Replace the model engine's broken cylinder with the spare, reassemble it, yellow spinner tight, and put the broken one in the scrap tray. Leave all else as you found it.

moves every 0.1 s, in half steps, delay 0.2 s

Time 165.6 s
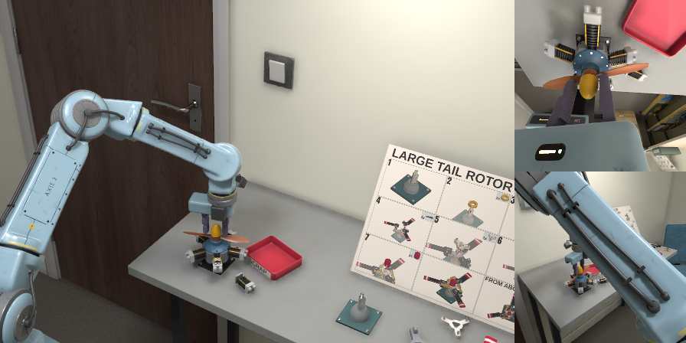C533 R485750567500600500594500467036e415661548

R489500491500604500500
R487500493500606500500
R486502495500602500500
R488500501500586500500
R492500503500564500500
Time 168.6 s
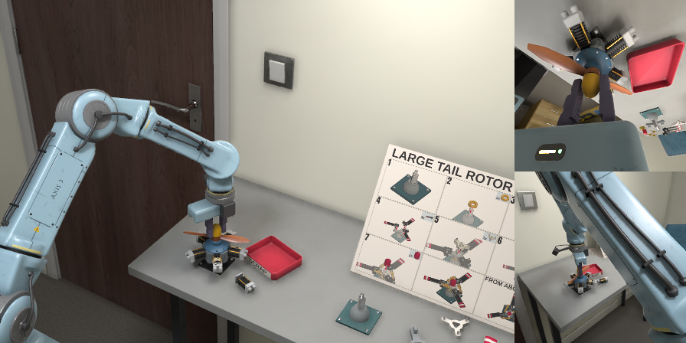C533 R484750570500600499583501555024e420656541

R487498505502396500500
R488498503500396498500
R486498501500396500500
R486498499502394500500
R488498495500394500500
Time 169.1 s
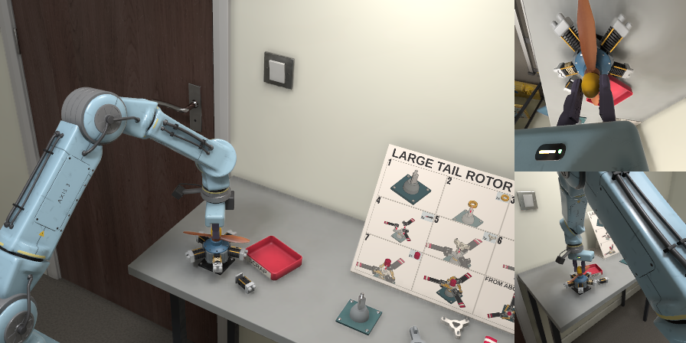C533 R481750572500600499490501599024e426652533

R489498493500396500500
R491498493500396500500
R493498491500396500500
R495498489500396500500
R497498490500396500500
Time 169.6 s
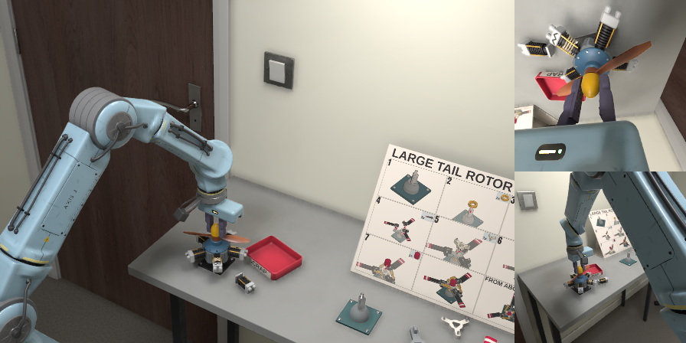C533 R478750570500600500411500545024e432649525

R499498490500394498500
R501498490500396498500
R503498490500396498500
R505498492500396498500
R507498493500394500500
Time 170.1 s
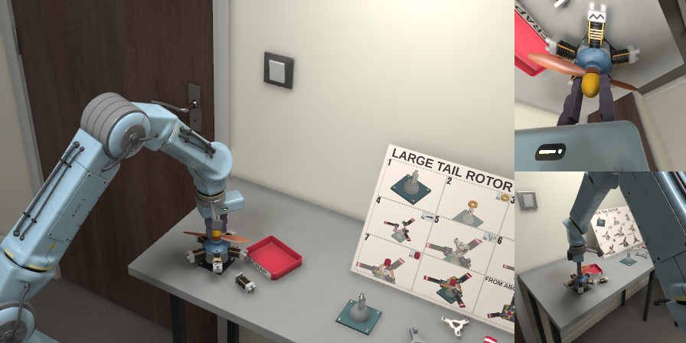C533 R478750567500600500413500450024e439648516

R509500495500394502500
R508500497500398500500
R510500499500398500500
R508500501500414500500
R506502501500434500500
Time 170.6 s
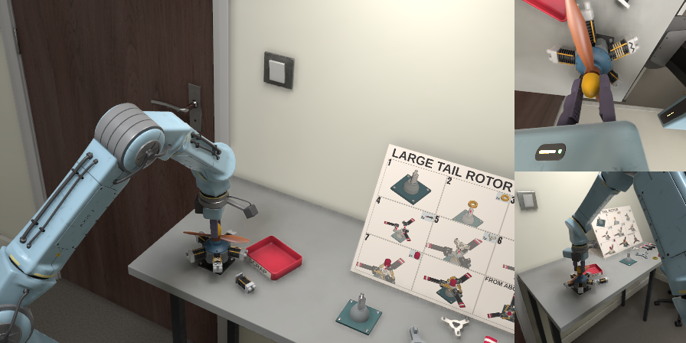C533 R481750566501600500494500400024e446649509

R504498500500462500500
R500494500
hold
hold
hold
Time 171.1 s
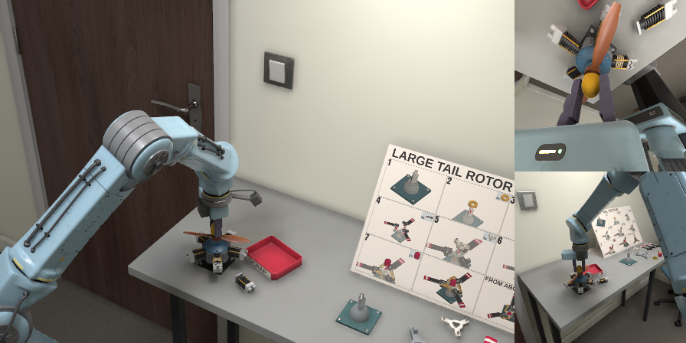C533 R482749566500600500535500406024e450651506

R500482500
R504466496500504500500
R522462480500524500500
R546470462500546502500
R563494450500562502500
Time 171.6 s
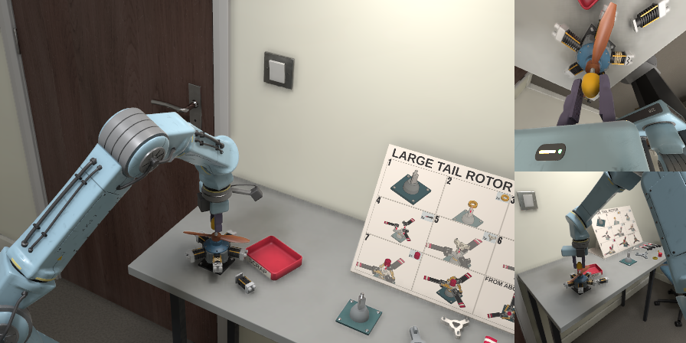C533 R483744565500600500532500405024e449650505

R570522444500570500500
R572536443500574500500
R570538442500574500500
R568546444500570500500
R563556450500562498500
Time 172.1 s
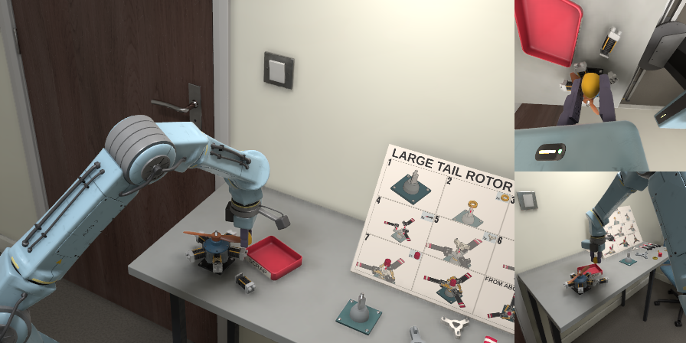C533 R498746552499600500477500403024e452651500

R552570459500552498500
R537580469500538500500
R520574484500522500500
R509562493500510500500
R502544500
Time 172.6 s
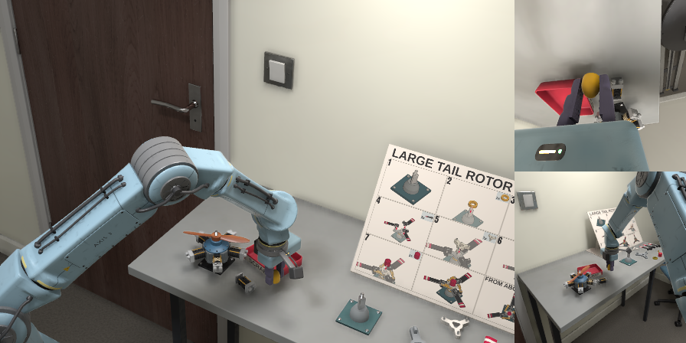C533 R513763540500600500430500429024e462661500

R502526500
R500512500
hold
hold
R500504500
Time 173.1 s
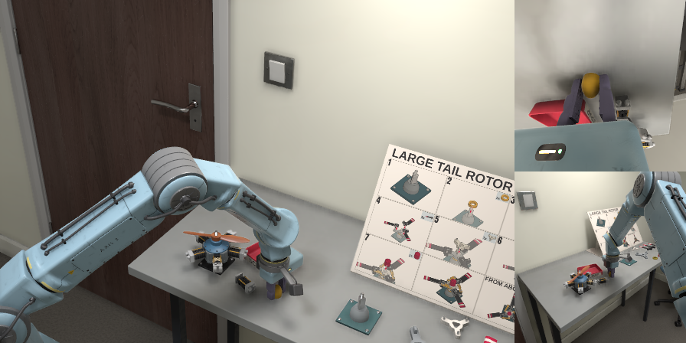C533 R515773539500600500427500432024e466667502

hold
hold
R500506500500500500512
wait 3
R498502500
R496500498
R496490496
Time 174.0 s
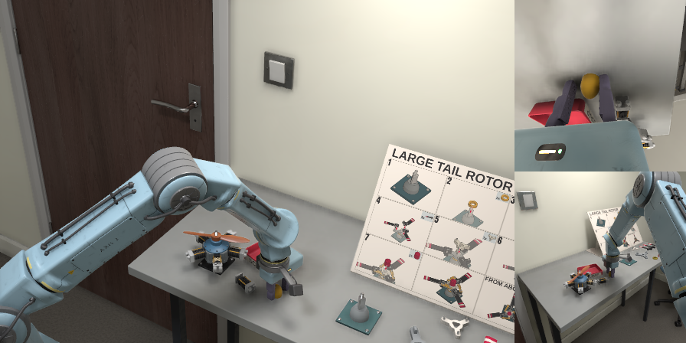C533 R515774539500600500427500432037e466668502

R498472498
R494448503500496496500
R485428511501488492500
R471420525500476484500
R452428542496460474500
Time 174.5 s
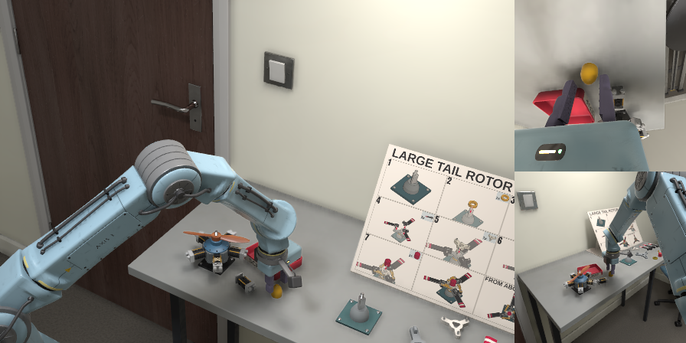C533 R513766539502600500429502430037e463663501

R437438554495450465500
R432448556491446463500
R432452556488444461500
R432454558484446460500
R437466554481452464500e411472544
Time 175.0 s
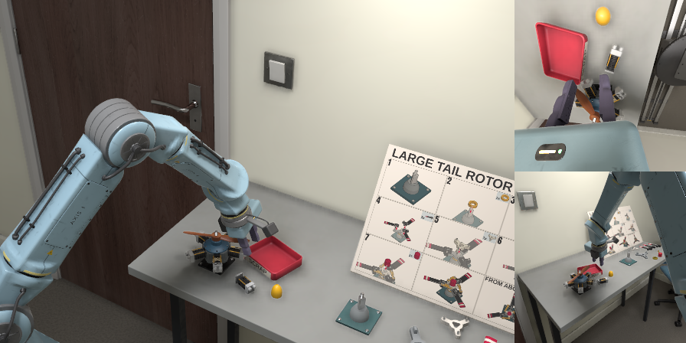C533 R499748551529596502466513407037e443645506

R443492547481458468500
R454512540483466472500
R471530525490478483500
R489544509
R500544500498500498500
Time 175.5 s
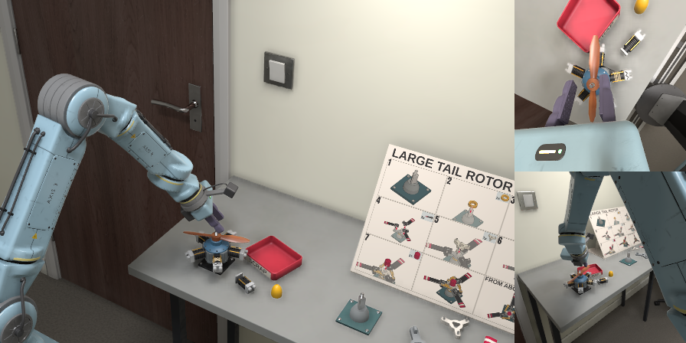C533 R483744564555583505508501400037e421640519

R500534500
R500518500500500500500
hold
hold
hold
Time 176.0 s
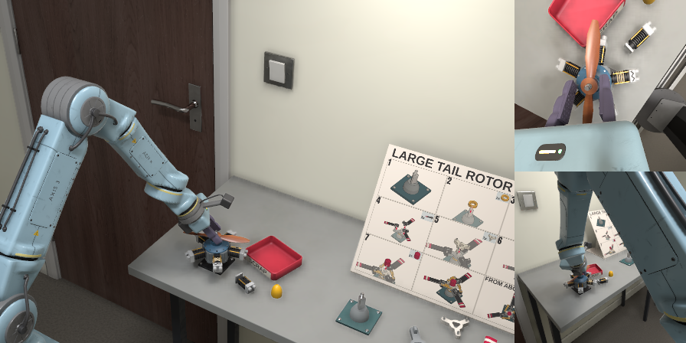C533 R483753565557582505509500400037e419644528

R502500504500500500464
R501500510
hold
R500498502
R500484500
R500468500
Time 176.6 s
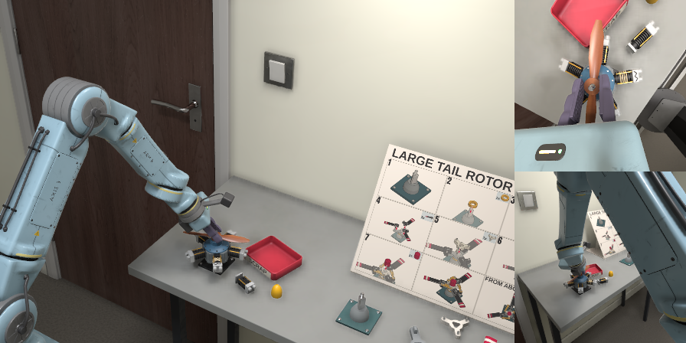C533 R483753566557582505509500400024e419645528

R500454502
R499450510500498500500
R498472538500492500500
R498504566500486500500
R498534582500484500500
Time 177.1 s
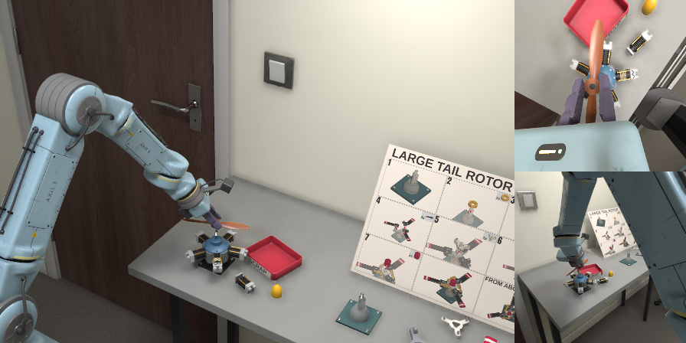C533 R483743568557582506511500401023e419640522

R498550580500484500500
R498558580500482500500
R496560580502482500500
R497562574502484500500
R498564566500486500500
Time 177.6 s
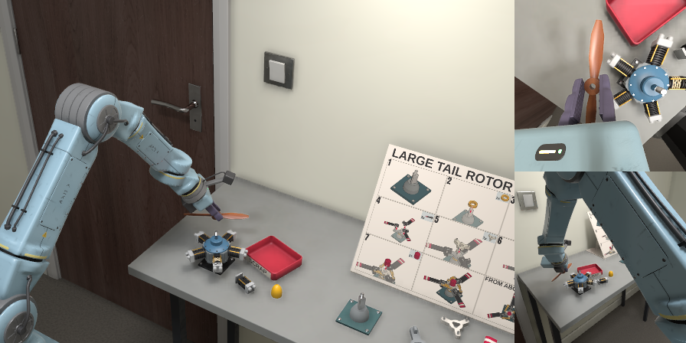C533 R483754589555583514526499403023e423651533

R499562548500490500500
R497552528502494498500
R499538510
R500524502
R500512498
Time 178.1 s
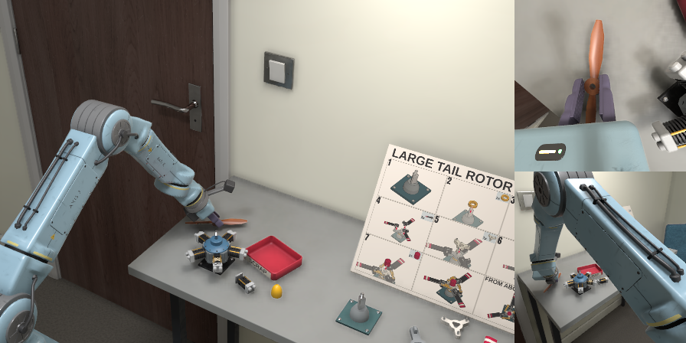C533 R482770602553582520535500406023e425666546

R500504500
hold
hold
R500504500
hold
R500506500
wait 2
R500506500498500502519
hold
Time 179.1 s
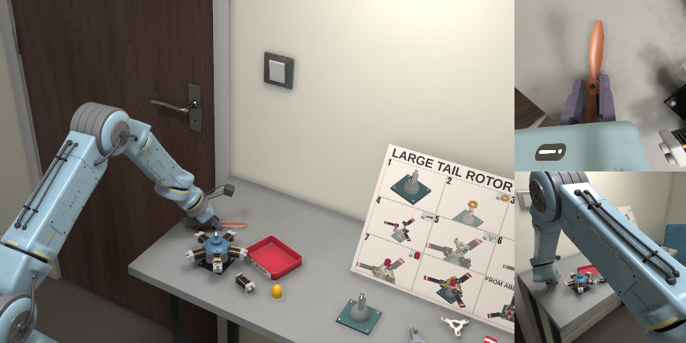C533 R482772603554582520535500406023e425668548

R502504500500500500500
hold
hold
hold
R502502498
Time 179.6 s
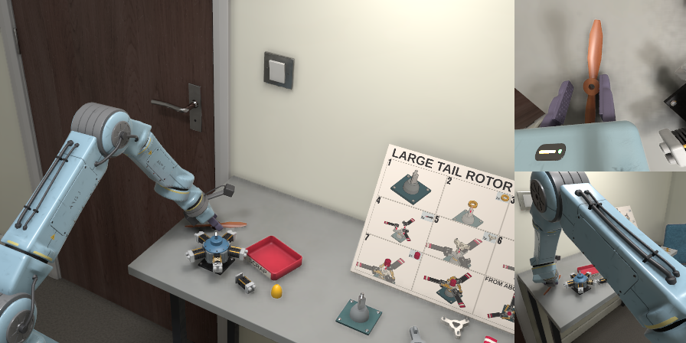C533 R482773603553582520535500406042e425668548

R502500496
R503490494
R503472494
R502448484
R504430462500498500500
R504422440500496500500
R505426424500494500500
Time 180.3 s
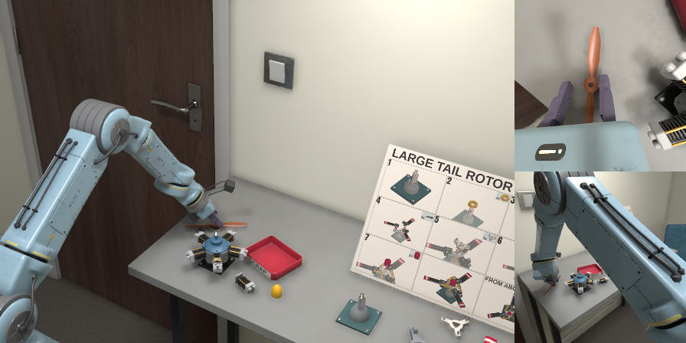C533 R482767601553582520535500406042e425663544

R506432420500494500500
R506430416500494500500
R504438414500494500500
R505454408500494500500
R505482426498496500500
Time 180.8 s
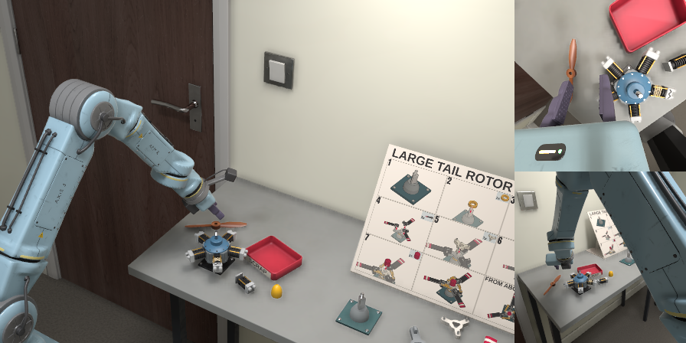C533 R484746581552582523540500408042e422644525

R506514460e496496496
R501536488e504512520
R501542492e514516519
R501540494500500500500
R500542498
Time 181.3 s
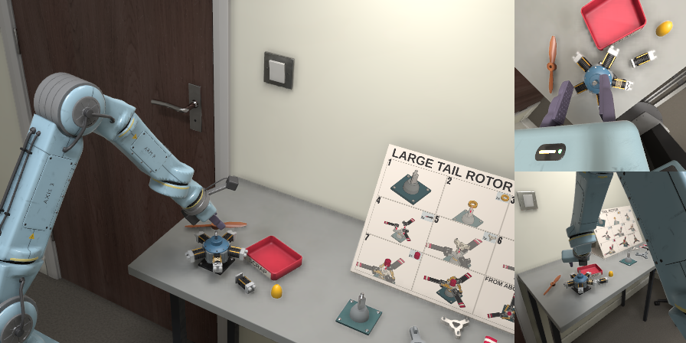C533 R485744566552582524543500410042e420638518

R500538500
R500532500
R500520502
hold
R500500500
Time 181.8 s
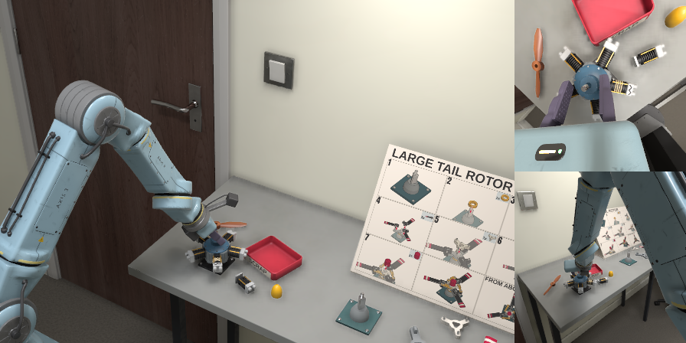C533 R485754565552582524543500410042e429643519

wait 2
R500500500
R500500502500498500460
R500500504500498500460
R497500506500500500460
hold
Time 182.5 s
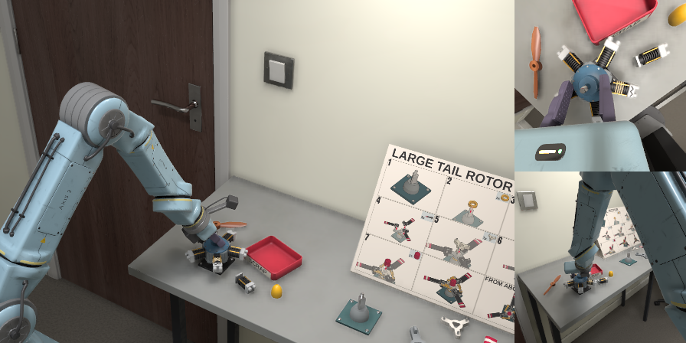C533 R485755565551582524543500410040e430644519

R500494500
R500480500
R500466500
R500458500
R500454500
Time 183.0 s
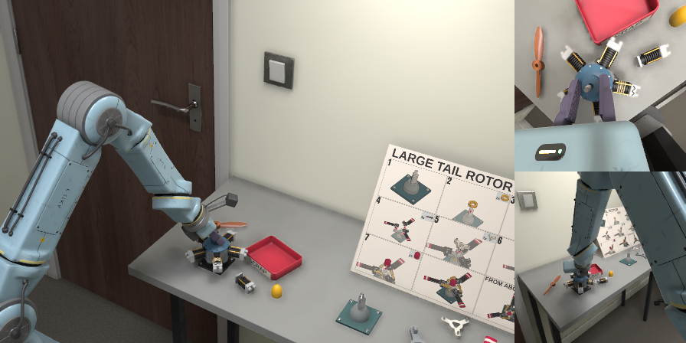C533 R484754566551582524543500410029e427643519

R500452500
R498454502
R480464502
R453472508
R439498512
